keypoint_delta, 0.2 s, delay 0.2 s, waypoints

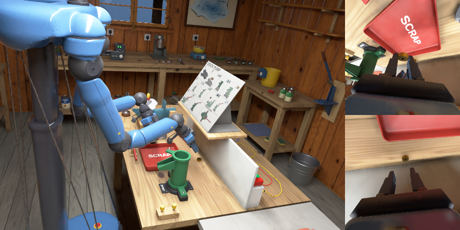R 196 732 1261, 52 80 29, -45 -3 89, 40. L -8 707 1300, 49 84 -23, 42 0 91, 28. Base. Camera 1623, 4 40 91, 99 -11 0

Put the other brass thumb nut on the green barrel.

R528542536493506493491510491 L500500500488500474511500524 B500500500
